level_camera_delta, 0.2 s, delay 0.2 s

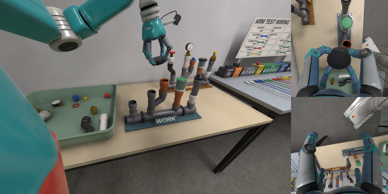R 352 -67 144, 0 100 0, -73 0 68, 126, tips 0 -73 123, 72 0 123, 0 72 123, -72 0 123. L 49 86 409, 25 96 11, 81 -14 -57, 51, tips 0 32 122, 33 0 122, 0 -33 122, -31 0 123. Base. Head 43 33. Camera 397, 0 55 84, 100 0 0

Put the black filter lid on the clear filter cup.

R500500500500500500500t500500500i500500500m500500500r500500500 L589522496496517519485t500475489i466500484m502534484r533500484
